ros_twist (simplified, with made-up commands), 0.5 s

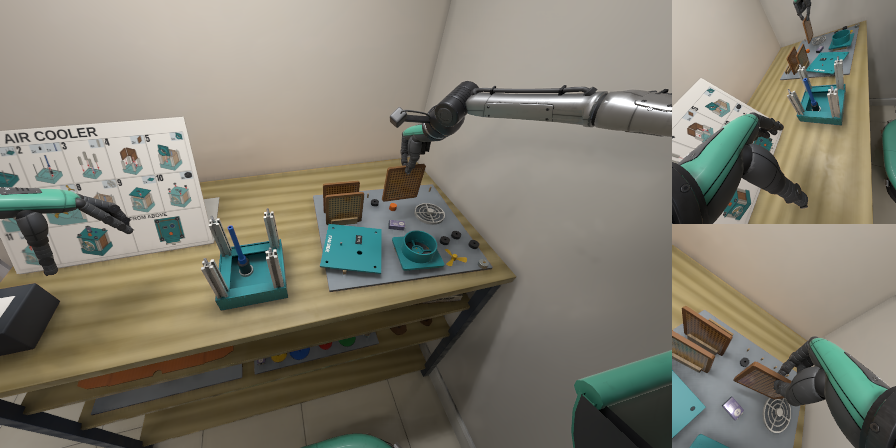R 631 -342 183, 1 0 -100, 100 -7 1, 0, tips 16 38 124, 18 56 126, 6 45 63, -10 43 56, -22 41 51. L 495 322 195, -12 -11 -99, -64 77 -1, 96, tips 15 12 123, 21 -106 124, 4 -106 125, -13 -107 122, -28 -104 102. Base. Head -14 41. Camera 98 -20 551, 70 -18 -70, -23 -97 1

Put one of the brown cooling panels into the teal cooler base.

right_twist: {linear: {x: 0.001, y: 0.000, z: -0.001}, angular: {x: 0.00, y: 0.00, z: 0.00}}
right_gripper: {position: 0.001}
right_thumb: {thumb_x: 0.000, thumb_y: 0.000, thumb_z: 0.000}
right_index: {index_x: 0.000, index_y: 0.000, index_z: 0.000}
right_middle: {middle_x: 0.000, middle_y: 0.000, middle_z: 0.000}
right_ring: {ring_x: 0.000, ring_y: 0.000, ring_z: 0.000}
right_little: {little_x: 0.000, little_y: 0.000, little_z: 0.000}
left_twist: {linear: {x: 0.000, y: -0.001, z: 0.000}, angular: {x: 0.00, y: 0.00, z: 0.00}}
left_gripper: {position: 0.096}
left_thumb: {thumb_x: 0.000, thumb_y: 0.000, thumb_z: 0.000}
left_index: {index_x: 0.000, index_y: 0.000, index_z: 0.000}
left_middle: {middle_x: 0.000, middle_y: 0.000, middle_z: 0.000}
left_ring: {ring_x: 0.000, ring_y: 0.000, ring_z: 0.000}
left_little: {little_x: 0.000, little_y: 0.000, little_z: 0.000}
cmd_vel: {linear: {x: -0.014, y: -0.001}, angular: {z: -0.002}}
head: {pan: 0.00, tilt: 0.00}
